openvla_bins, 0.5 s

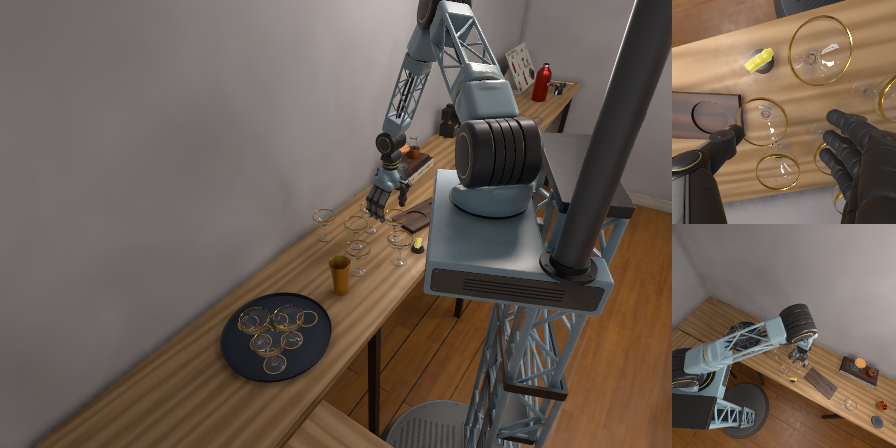R 207 -62 1626, 6 82 57, -80 38 -47, 108, tips 0 -66 176, 30 64 178, 0 64 178, -30 64 178. Camera 1072, -5 -81 -58

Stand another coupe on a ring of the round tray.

144 125 147 129 131 128 180 128 128 128 128 128 128 128 128 128 128 128 128
